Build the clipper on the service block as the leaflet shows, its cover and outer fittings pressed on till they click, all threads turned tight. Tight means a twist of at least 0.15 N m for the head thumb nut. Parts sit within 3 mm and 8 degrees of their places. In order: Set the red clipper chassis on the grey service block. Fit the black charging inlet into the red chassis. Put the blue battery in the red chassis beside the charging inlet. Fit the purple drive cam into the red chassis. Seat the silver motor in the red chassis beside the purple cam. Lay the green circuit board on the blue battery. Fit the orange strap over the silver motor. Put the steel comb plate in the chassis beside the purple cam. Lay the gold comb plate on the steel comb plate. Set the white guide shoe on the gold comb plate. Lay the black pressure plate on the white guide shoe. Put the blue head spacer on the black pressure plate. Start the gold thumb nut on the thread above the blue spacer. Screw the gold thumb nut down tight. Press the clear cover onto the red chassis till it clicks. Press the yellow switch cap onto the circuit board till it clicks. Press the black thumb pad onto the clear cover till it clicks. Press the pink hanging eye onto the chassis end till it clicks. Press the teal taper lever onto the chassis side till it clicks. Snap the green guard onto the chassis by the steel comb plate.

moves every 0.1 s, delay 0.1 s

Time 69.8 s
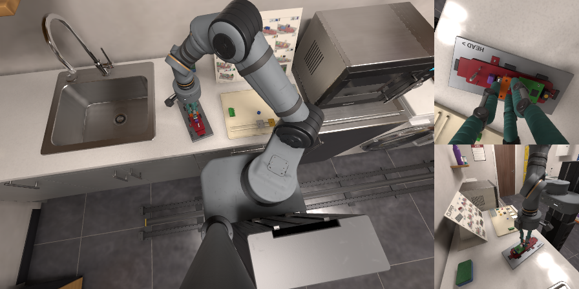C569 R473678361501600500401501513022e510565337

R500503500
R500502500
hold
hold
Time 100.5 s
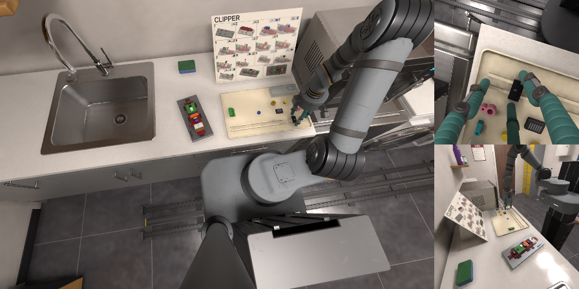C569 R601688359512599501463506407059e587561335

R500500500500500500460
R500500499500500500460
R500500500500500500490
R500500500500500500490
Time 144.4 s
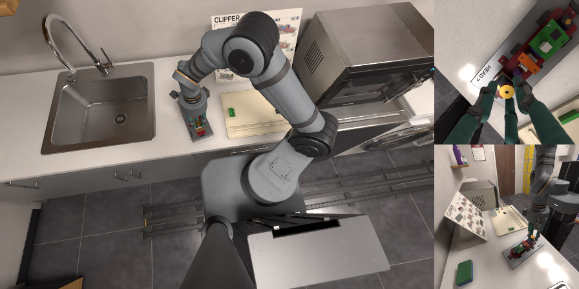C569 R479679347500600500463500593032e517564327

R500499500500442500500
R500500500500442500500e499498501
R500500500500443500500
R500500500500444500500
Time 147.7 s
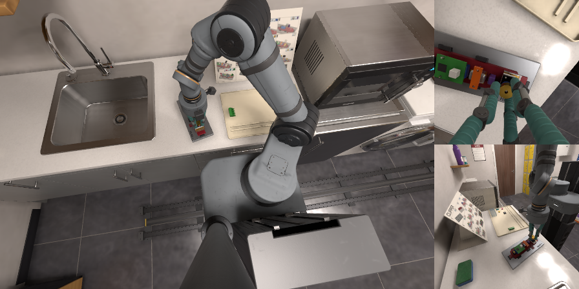C569 R479678347500600500597500475022e512558331

R500500500500557500500
R500500500500556500500
R500500500500557500500
R500500500500558500500e503504498
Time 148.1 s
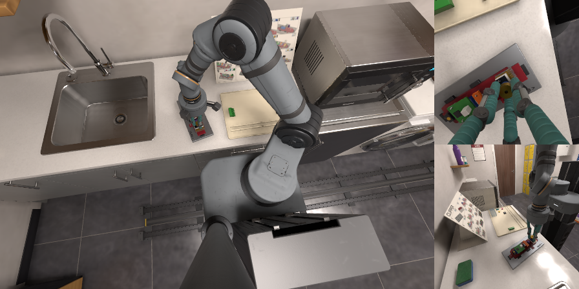C569 R479679347500600500544500410022e513559330

R500500500500557500500
R501500500500557500500
R500500500500557500500
R501500499500557500500
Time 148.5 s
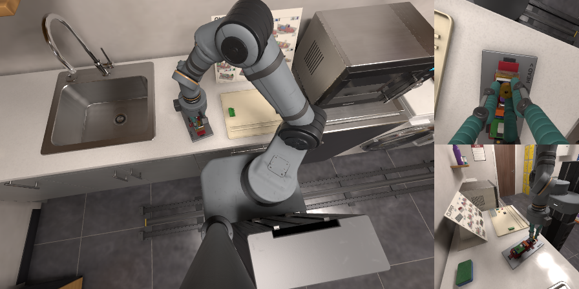C569 R479679347500600500459500409022e514560329

R501500499500557500500
R501500499500556500500e504505497
R501500499500557500500
R501500499500557500500
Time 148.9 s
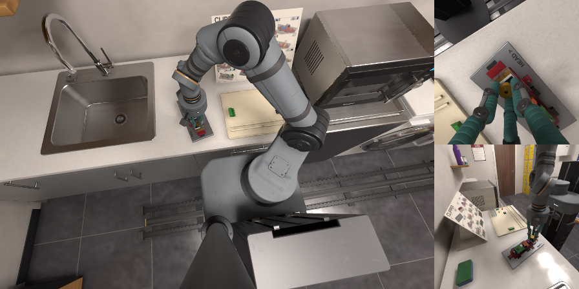C569 R479679346500600500404500473022e515562328

R500500499500557500500
R500500499500557500500
R500500499500558500500
R500500499500558500500e505504496
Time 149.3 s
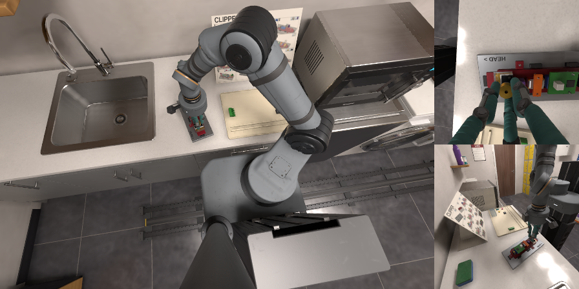C569 R479679347500600500417500556022e516563328

R500500499500557500500
R501500499500557500500
R501500499500545500500
R500500499500523500500
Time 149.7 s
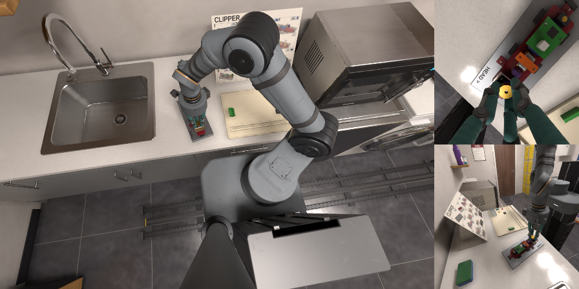C569 R479678347500600500488500599022e517564327

hold
hold
hold
R501500500500501499510
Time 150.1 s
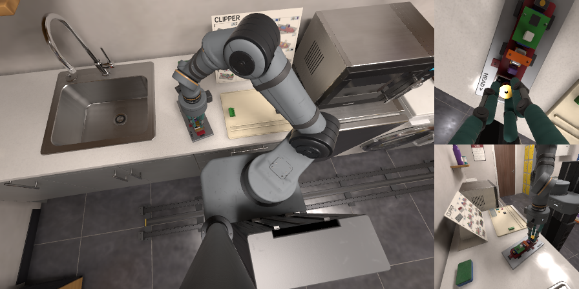C569 R479678347500600500508500600022e518565326

hold
R501500500500500500500
hold
R500495500
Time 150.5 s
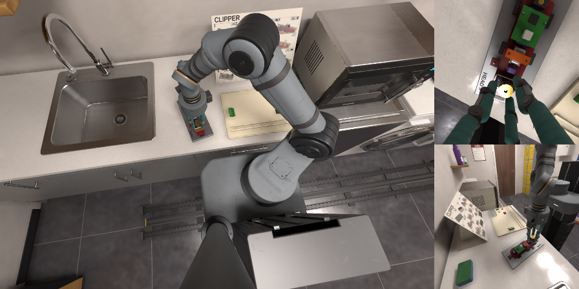C569 R479678347500600500509500600032e517565326

R499486500
R510479505500494500540
R529476514500484500540
R546482522500475500540
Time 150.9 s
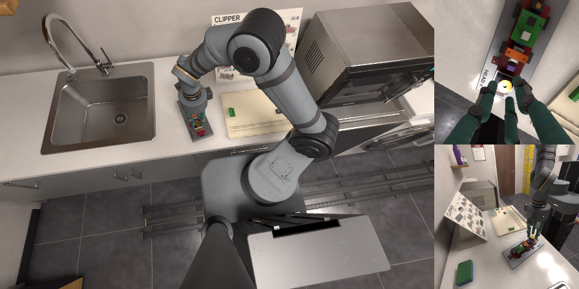C569 R481673347500600500505500600034e521561326

R555492526499470500540
R558499528499466500536
R558502529500464499500
R559503528501462499500e532501508
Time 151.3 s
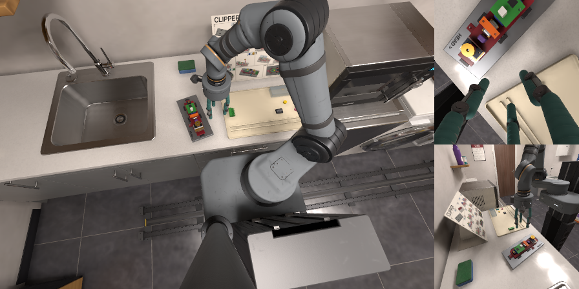C569 R503668358499600500462500592066e536555328

R558503528500461500500
R558503527500461500500
R558503528501460499500
R558503529501459499500
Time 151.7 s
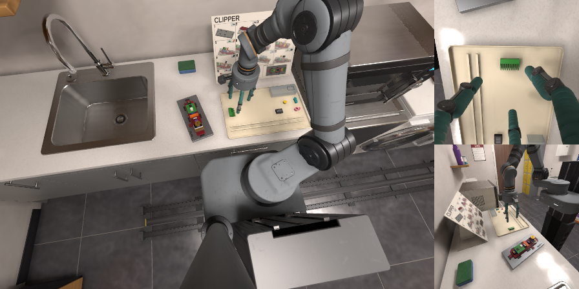C569 R529670370499600499417499556084e550556333

R557503528501460499500
R558503528501461499500
R558503528500463499500
R558504529500464499500
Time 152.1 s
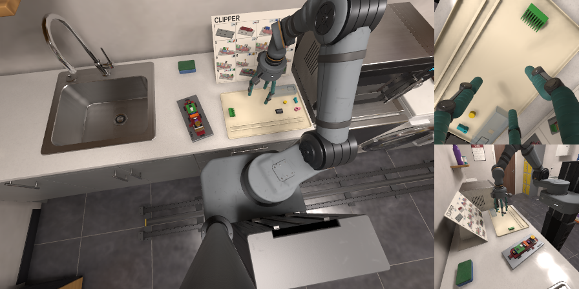C569 R556671382499600500400499498084e564558339

R558505529501466499500
R553509525501471499500
R545515521501476499500e524524515
R530518515501484499500
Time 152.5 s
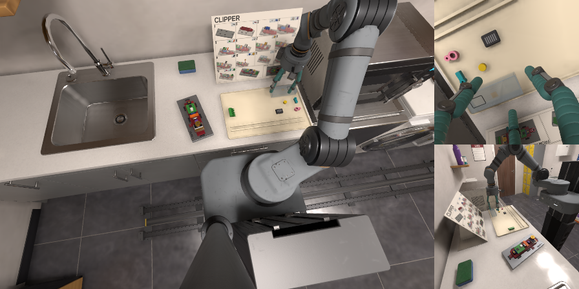C569 R581674394499600499413499450084e577565347

R514517508501492499500
R502511503
hold
hold
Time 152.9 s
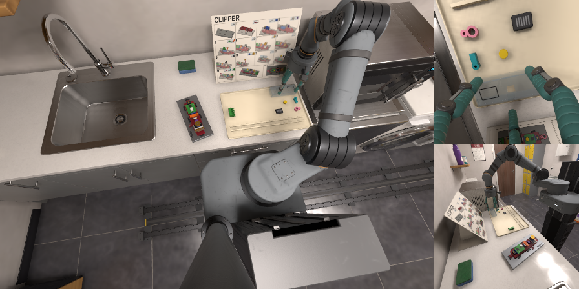C569 R589680398500600500422500437084e582572351

R500500500
hold
R500503500
R500507500
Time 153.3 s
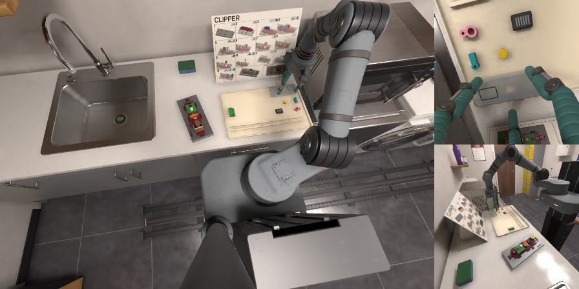C569 R589681398500600500422500438084e582572351

R500512500
R500514500
R500513500
R500509500
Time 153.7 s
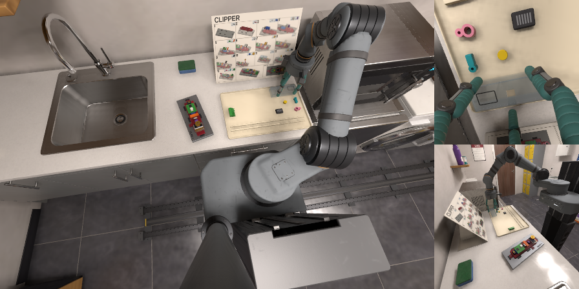C569 R589685398500600500422500438084e582574353

R500505500500500500460
R500502500500500500460
R500500500500500500460
R500500500500501500460
